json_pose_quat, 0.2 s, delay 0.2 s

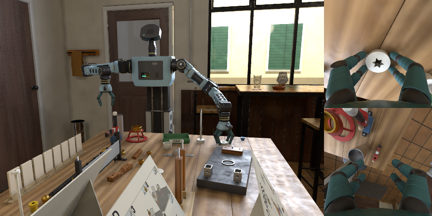R 400 -239 234, 0 0 -100, 41 -91 0, 59, tips 19 -38 131, 19 37 131, -19 38 131, -19 -38 131. L 410 551 15, 0 0 -100, 47 -88 0, 50, tips 19 33 131, 19 -33 131, -19 -33 131, -19 33 131. Base. Camera 1966 551 514, -95 -24 -18, -24 97 -1
{"right": {"position": [0.400, -0.239, 0.234], "rotation": [0.001, -0.978, -0.207, 0.002], "gripper": 0.059, "thumb": [0.019, -0.038, 0.131], "index": [0.019, 0.037, 0.131], "middle": [-0.019, 0.038, 0.131], "ring": [-0.019, -0.038, 0.131]}, "left": {"position": [0.410, 0.551, 0.015], "rotation": [0.000, -0.971, -0.241, 0.001], "gripper": 0.050, "thumb": [0.019, 0.033, 0.131], "index": [0.019, -0.033, 0.131], "middle": [-0.019, -0.033, 0.131], "ring": [-0.019, 0.033, 0.131]}, "base": [0.000, 0.000, 0.000]}

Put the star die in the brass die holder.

{"right": {"index": [0.019, 0.038, 0.131]}, "left": {"position": [0.410, 0.551, 0.017], "rotation": [0.001, -0.971, -0.241, 0.002], "gripper": 0.025, "thumb": [0.019, 0.024, 0.131], "index": [0.019, -0.025, 0.131], "middle": [-0.019, -0.025, 0.131], "ring": [-0.019, 0.024, 0.131]}}
